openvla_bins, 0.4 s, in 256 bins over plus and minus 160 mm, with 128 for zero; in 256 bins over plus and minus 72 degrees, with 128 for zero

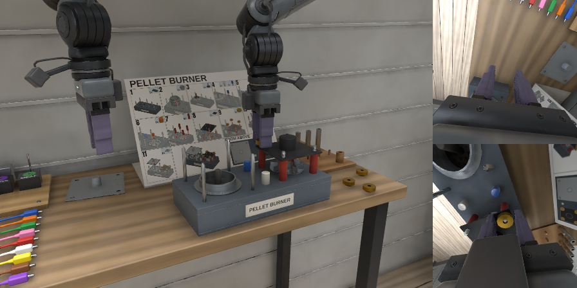R 110 -11 800, 3 95 31, -22 -30 93, 37. L -212 0 617, 3 95 31, -50 -25 83, 36. Base. Camera 373, -3 -95 -31

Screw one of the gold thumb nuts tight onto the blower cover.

128 128 128 125 42 100 101 128 128 128 128 128 128 98 128 128 128
